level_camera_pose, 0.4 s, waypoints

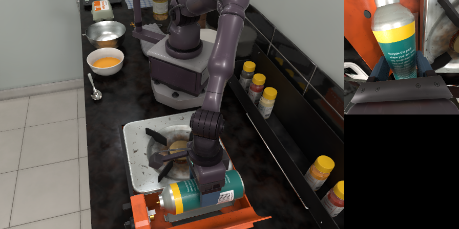R 72 549 311, 3 99 -15, -25 15 96, 63. Camera 1603, 0 71 70, 100 0 0
R518637328503599485475515596063

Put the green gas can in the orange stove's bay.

R518639328504599486475515596053
